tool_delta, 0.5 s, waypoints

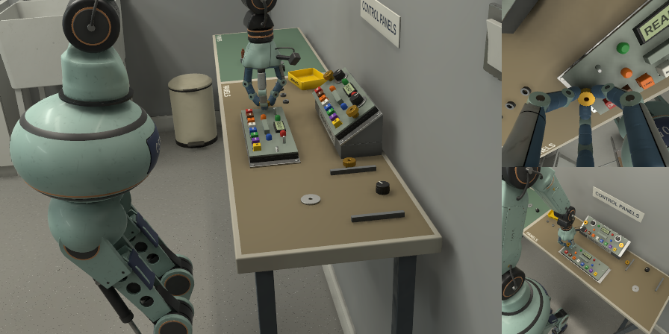R -2 501 1404, 0 100 0, -91 0 -42, 18, tips 0 -16 146, 16 8 146, -14 8 145. Base. Camera 542, -3 43 90, 100 7 0

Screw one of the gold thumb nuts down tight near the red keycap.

R501500499500500504485t500513494i484490491m514493492 B500500500
